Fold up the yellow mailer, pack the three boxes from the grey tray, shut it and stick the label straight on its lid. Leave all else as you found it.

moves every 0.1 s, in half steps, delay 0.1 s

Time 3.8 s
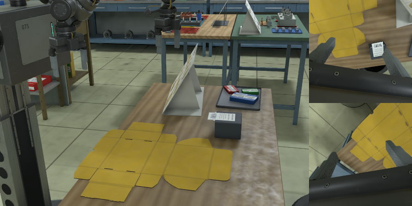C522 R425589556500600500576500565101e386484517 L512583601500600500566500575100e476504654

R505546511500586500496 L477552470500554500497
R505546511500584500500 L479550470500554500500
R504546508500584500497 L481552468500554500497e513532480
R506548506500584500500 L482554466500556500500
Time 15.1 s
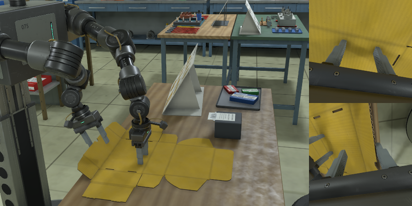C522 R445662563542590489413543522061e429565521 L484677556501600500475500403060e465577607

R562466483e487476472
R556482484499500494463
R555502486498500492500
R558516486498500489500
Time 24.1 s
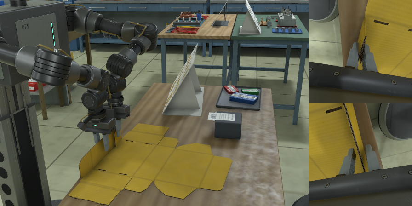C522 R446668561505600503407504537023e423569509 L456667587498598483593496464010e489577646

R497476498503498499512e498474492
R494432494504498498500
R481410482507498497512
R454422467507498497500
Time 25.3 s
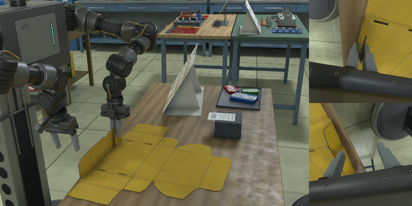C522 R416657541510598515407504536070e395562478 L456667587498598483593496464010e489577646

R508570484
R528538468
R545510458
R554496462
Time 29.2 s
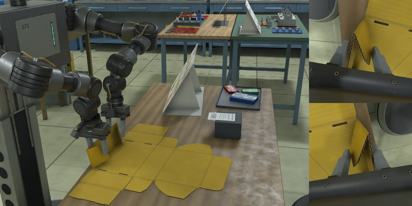C522 R443667553509598515407504536053e412572494 L456667587498598483593496465064e489577646

hold
hold
R496500481 L512500515
R496500445 L534500542
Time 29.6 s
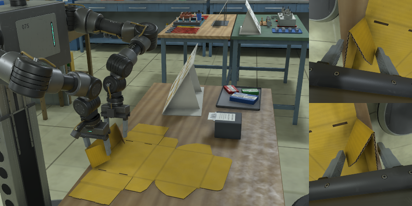C522 R443667553510598515407504536070e412572494 L456667587498598483593496465070e489577646

R492498422 L546500564e521488577
R486500423500500500497 L541500568e520484578
R486496423 L542496567500502500500
R497490404 L561490572
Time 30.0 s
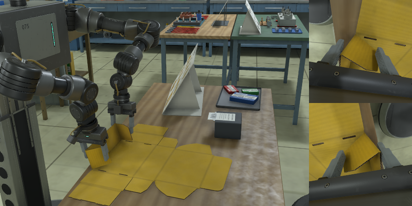C522 R442667542509598515407504536070e404570487 L463667596498598482594496465070e492575657

R513486398498490499500e454470460 L577488565500510500500
R527490417498476499500e479472481 L575490545501524498500
R535494444497464498500 L566494520501536496500
R537498467495458497500 L550496500502542494500
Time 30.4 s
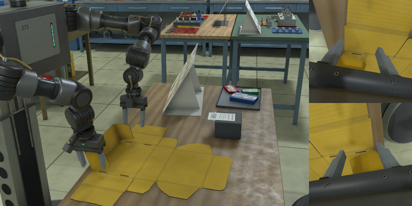C522 R443665524509598515404504529067e396566480 L475665608497598483591496458070e494571673

R536500478495458497500 L540500491502542494497
R535500487495458497500 L533498486502542494500
R535498490495458497500 L532500485502542494500
R534500492495458497500 L532502485502542494500
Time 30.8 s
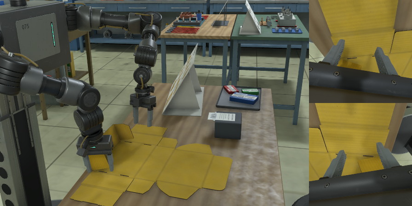C522 R451665519507599514400507498067e402564483 L484665607496599485573493432067e495568671

R534500492495458497497 L533502483502542494500
R534502492495458497497 L533500483501542496500
R534502492495458497500 L531500482501542496497e499482468
R534500492495458497500 L533500483502542494500
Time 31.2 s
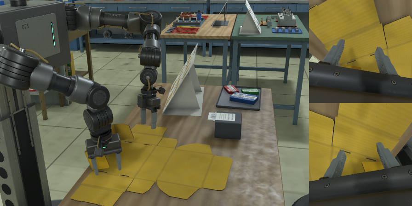C522 R457665518505599513404508474064e406563487 L490665604495599487554492416067e495567667

R535498490496458495500 L533500483502542494500
R534500489495458497500e531486533 L532500485502542494500
R535502490495458497500 L533500483501542496500
R534500492495458497500e528500530 L533500483502544494500
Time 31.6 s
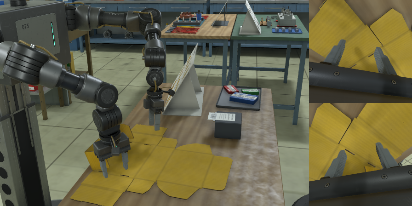C522 R464665515503599511417509445064e413560495 L497665601495599490525491404064e494564659

R535500490496458495497e522508524 L533500483502542494500
R534500492495458497500e520514528 L531500482502542494500
R535502490495458497500 L531500482501542496497
R534500492495458497500e525514531 L533500483501542496500
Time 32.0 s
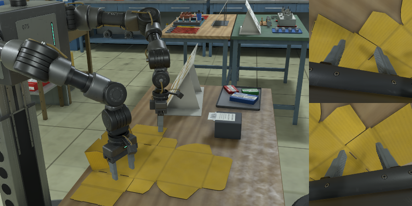C522 R471665514503600509436509424064e418562500 L503665598496600492497492400064e493562652

R535500490495456497500e521514533 L534500484500542493500
R534500492495458497500 L533500486500542493497
R527500492495466497500 L525500488501534496500
R517500497
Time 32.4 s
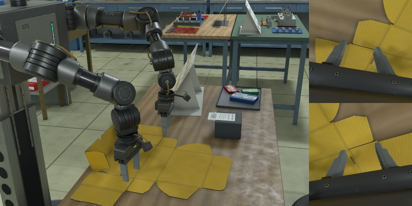C522 R477665512502600507460507409061e422564506 L509665595497600493469493405060e491561646

L504500498501506498500
R500500500500500500500
hold
hold
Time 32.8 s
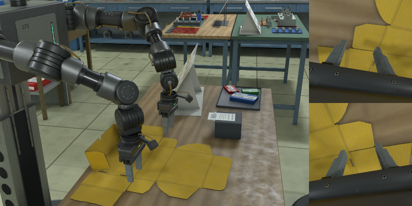C522 R479665512503600506465507407061e422564507 L510665594498600494464493407060e491561645

hold
R501518496 L497518498500498500500
R501534491500498500500e503540509 L493536493500496500500
R501550488500496500500e500554514 L489550491
R503548488500496500500 L492548490500496500500
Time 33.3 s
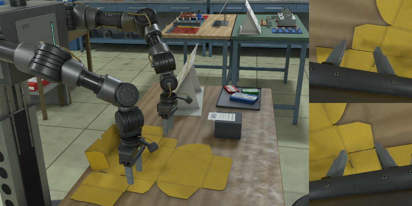C522 R479668511502600506465507407061e423567508 L510668594498600494465493406060e491563645

R503540495 L493540493
R504528505 L496528492
R504514512 L495514489
R505506518 L494504484
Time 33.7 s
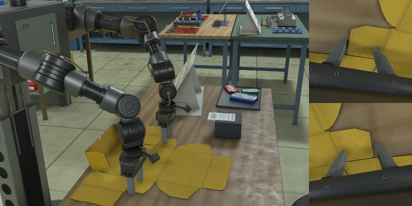C522 R479677510502600507467507406061e424576513 L508677592498600494467493406060e489570641

R506500513501500498497 L493500486
L497498491
R503494507 L496494492
R503488509 L497488491
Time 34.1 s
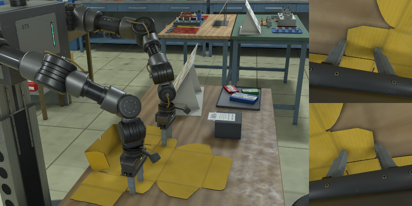C522 R480677511502600506466506406060e424576513 L508677591498600495467495406061e488570640

R503476509 L495476489
R504466512 L496466488
R506460516 L494458484
R506460521 L492460483
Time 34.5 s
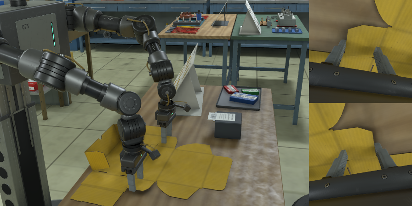C522 R480672511502600505466506406060e424571511 L508672590498600495467495406061e489566640

R509462523 L490462479
R507468522 L492468480
R502484501506498499500 L498484499493500503500
R492506480509498497500 L507504522489500505500
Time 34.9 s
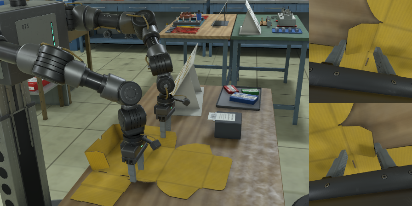C522 R481665514503600506466506406059e424567510 L507666588498600495467494406061e489562640

R488538468515500496500 L512538532484500506500
R492558476519500493500 L509558526482500505500
R497552493 L501552506488500504500
R505524511507500497500 L496524488493500503500
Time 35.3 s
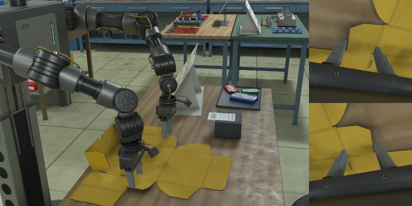C522 R479671510505599514467515407059e421572507 L508671592495599486467486407060e492567648

R507490522504500498500 L492488476494500501500
R506466523508500496500 L491466477492500502500
R511444531513500494500 L488444471485500504500
R514434543519500493500 L484434458481502507500
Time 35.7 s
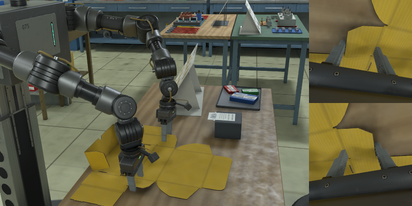C522 R480672512507598518468519407060e420573506 L508672590494598482468481407061e492568649

R519438558522500493500 L478436442478502507500
R521448562522500493486 L477448437480500508485
R521466562522500493500 L477466437480500508500
R520486557521500494469 L480486443480500508468
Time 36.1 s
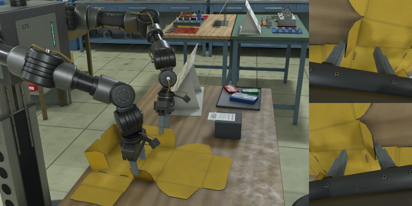C522 R483661521511595530469532410059e418567502 L504661580490595470468469410060e493564652

R516508552515500496500 L482508452484500506500
R518520548509500497500 L483522453489500502500
R516534544 L484534456
R514538540 L486538457
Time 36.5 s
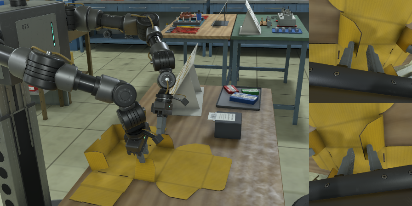C522 R487661533514591539470542414028e420572505 L500661569486591461470458414028e491569648

R513542535 L487542465
R510540528 L489540473
R507536519 L494536484
R504530512 L496530488
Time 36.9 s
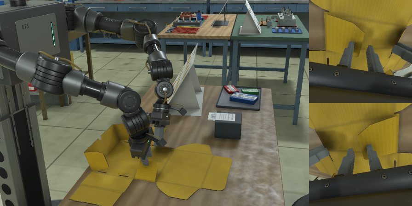C522 R490669539514591540470542414028e423577512 L498669563486591460470458414028e488575642

R503518507 L497518493
R499504502 L498504499
R497482493493500503500 L503482507507500497500
R494464484485500504500 L508464517515500496500
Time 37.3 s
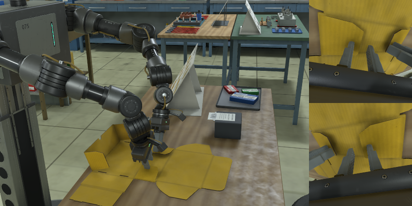C522 R490672540514591540470542414028e423579513 L498672562486591460470458415028e487577640

R489450469476498511500 L511450531525502495500
R482450455472498517500 L515450546534502496500
R478460440470498523500 L521460559539502499500
R477478434471498526500 L519476568541504503504
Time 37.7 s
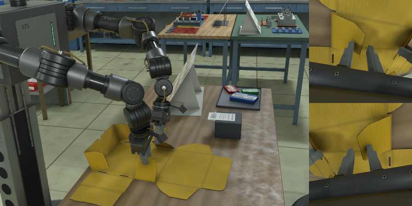C522 R488663533506597525468526409028e426568515 L500663568489597477468474409028e487565635

R483502443474498521500 L495500566537504513500
R493524464478498514500 L462516554533502522508
R497538476482500509500 L440528547532502528500
R498538482484500506500 L437528540530502527500
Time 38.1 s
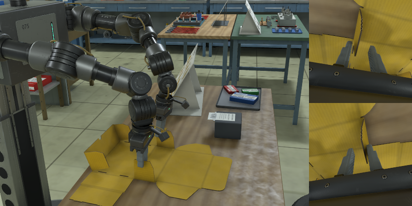C522 R485663524495599511467509406028e430569525 L499663579482598497467491406036e484564629

R499524487488500504500 L458518527519502518500
hold
hold
R501500503498500499472
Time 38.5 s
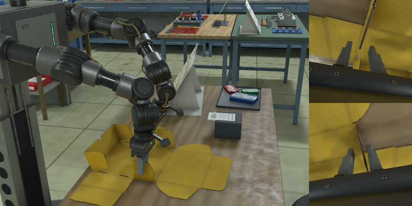C522 R485668521492600503467500406028e432575533 L491666584470595510467500406036e480569623

hold
hold
hold
hold
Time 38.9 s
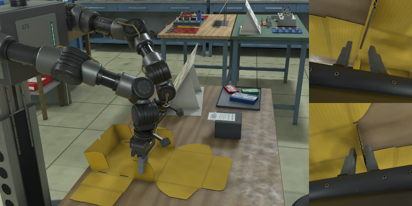C522 R485668522492600502467500406005e432575533 L491666584470595510467500406036e480569623

hold
hold
hold
R493500500497500491500e486472438
R490496501493500478500 Le501494496
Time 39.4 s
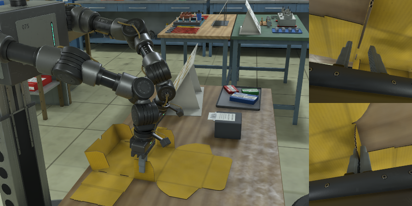C522 R485668522492600502467500406002e431574530 L491666584470595510467500406036e480569623

R487492501489500466500
R488490504488498461500
R488490504487498458500 L498502499502500501500
R486492507487498458500
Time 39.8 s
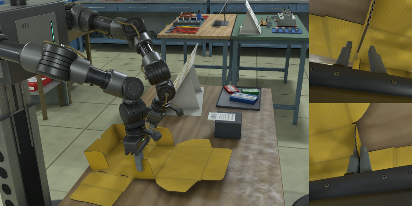C522 R483667522513599495467499406002e422566508 L491666584470595510467500406036e480568622

R486494507486500457500
R484494506486500457500
R484496506486500457500
R484498506486500457500
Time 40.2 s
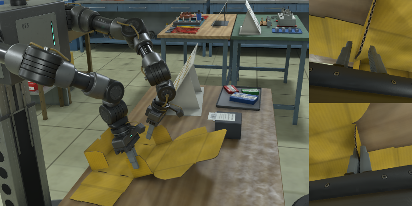C522 R480665523539591486467499406002e415566497 L491667584469594511467500406036e479568622

R483498508486500457500
R483500508486500460500
R488500504492500473500
hold
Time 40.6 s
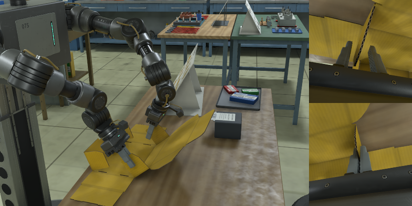C522 R477665525559578479467500406002e411570494 L491667584469594511467500406036e479568622

hold
hold
L500500500500500500464
hold
hold
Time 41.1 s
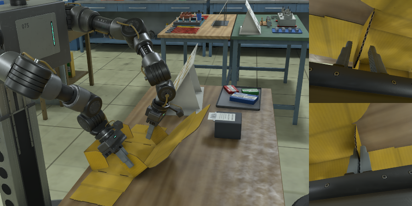C522 R476665525562575478467500406002e410571493 L491667584469594511467500406036e479568622

hold
hold
hold
hold
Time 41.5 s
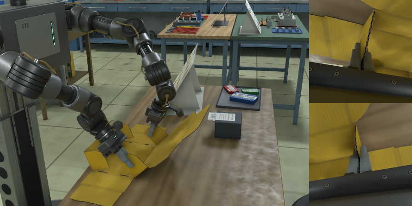C522 R476665525562575478467500406002e410571493 L491666584469595511467500406003e479568622

hold
R500500500499500497540
R500500500499500497540
R500500500499500497540
R500500500498500499532 L500500500
hold
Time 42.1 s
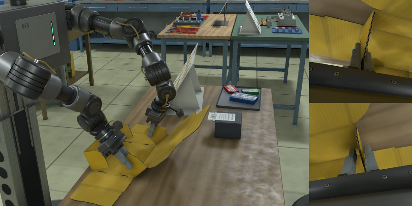C522 R476665525563574478467500406026e410572493 L491666584469594511467500406002e479568621

R499500502500500500500
R483494508502500504500 L499502502497500493500
R452482518506500513500e501478496 L496506502494500484500
R426472528508500520500e502464497 L493506503491500474500
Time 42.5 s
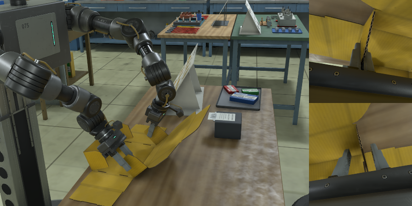C522 R474664525562575478467500406044e410570492 L490667585470595511467500406002e481567624

R416472533508500524500e505466496 L492508504490500472500
R418486532508500524500e507474504 L492508504490500472500
R422502530508500524500e507488507 L492510502490500472500
R426512528506500523500 L492510502490500472500
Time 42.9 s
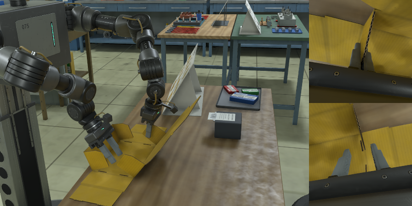C522 R459660532550585483467500406044e411565492 L489668585488599505467500406002e486565633

R426518528507500522500 L492510502490500472500
R441518521505500518500 L492510502489500473500
R465510506 L492510502491502474500
R486504496 L494508501493500478500
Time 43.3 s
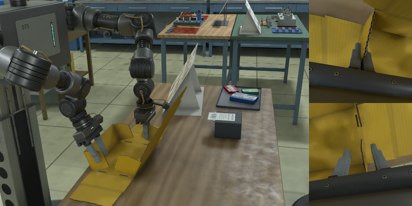C522 R448663536540591486467500406044e411566493 L488669586504600499467500406002e488565636

L497504501494500487500
hold
hold
R502500501500502500460
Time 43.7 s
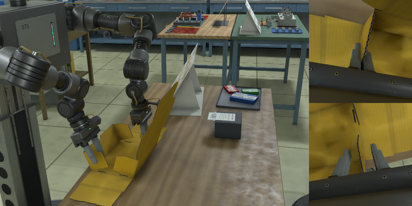C522 R446663535539591486467500406044e411566492 L487670586513599495467500406002e488565637

R500498500500502500460
R500498500500500500460
R500500500500500500462
hold
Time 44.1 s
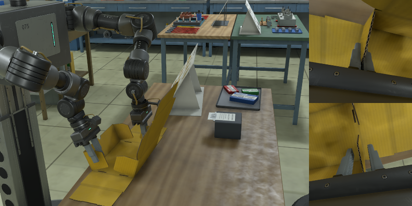C522 R446663535539591486467500406017e411566493 L487670586513599495467500406002e488565637

R500500500
hold
hold
R504502498503500507500 L500502500499500497500
R508506496507500519500 L500504500497500493500
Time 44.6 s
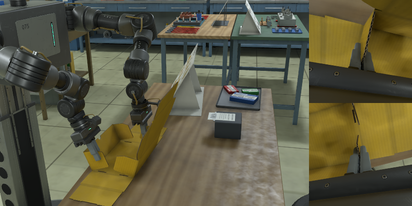C522 R446663535538591486466500406002e411566492 L487670586513599495467500406002e488565637

R513510494510500528500 L499504502497500491500
R513512494511500534500 L499504502496500488500
R515514496511500534500 L499504502496500488500
R513514494511500534500 L499506502498500489500
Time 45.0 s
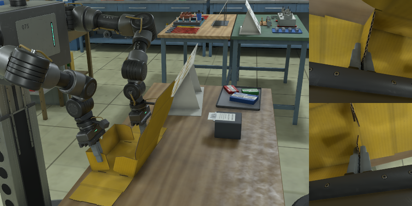C522 R448665534524597492466500406002e411565492 L486671586517598494467500406002e488566637

R509510497509500526500 L499506502496500485500
R504506498504500515500 L496512502492500476500
R500502500 L496514502489500469500e490514479
Re503494502 L494514501489500469500e487526479
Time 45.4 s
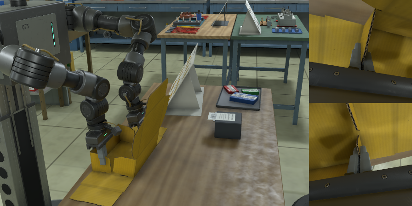C522 R450667534506600498466500406002e413565495 L486672586527596490467500406002e487567636

R498498499500500500520 L496510502492500476500e492526487
L499506502
R502500501
hold
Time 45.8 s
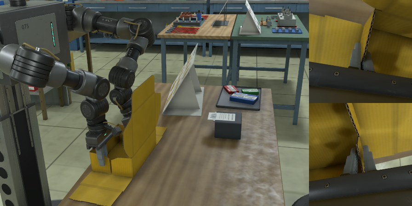C522 R450667534506600498466500406020e414565495 L485673586541590486467500406002e486570634

R502478501
R500436500
R502416482500500500494
R502430451
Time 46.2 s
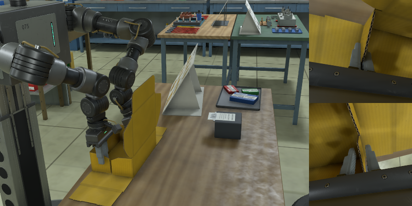C522 R450660534506600498466500406022e413558494 L485673586540591486467500406002e486570634

R502460417502500501487
R503482394
R502498386e453488459
R500508387499500502500
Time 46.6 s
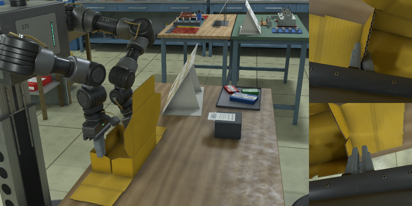C522 R450653518506600499467501406008e404554485 L485673586540590486467500406002e486570634

R495520391501500503492
R488536396501500506500
R479554405501500506500
R473564410501500506500
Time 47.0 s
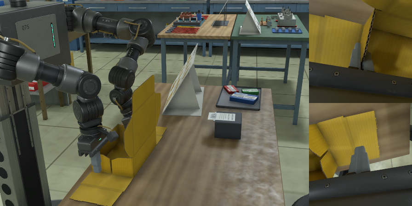C522 R449656500504600499467501406000e398555481 L485673586540590486467500406002e486571634

R478556432501500506500
R487530462
hold
hold
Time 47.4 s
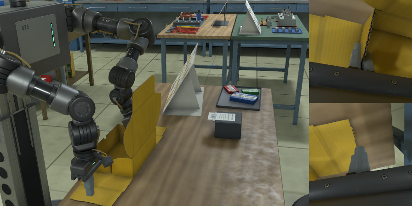C522 R445666486500600500467500406000e395561479 L485673586540590486467500406002e486571634

hold
hold
hold
R498536499
R496568499
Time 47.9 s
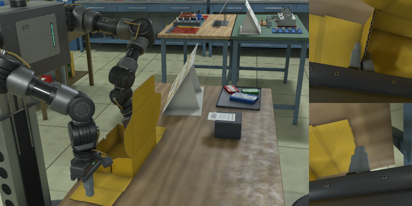C522 R445666486500600500467500406000e396562479 L485673586540590486467500406002e486571634

R496572502
R503544507
R506518513
R507506519
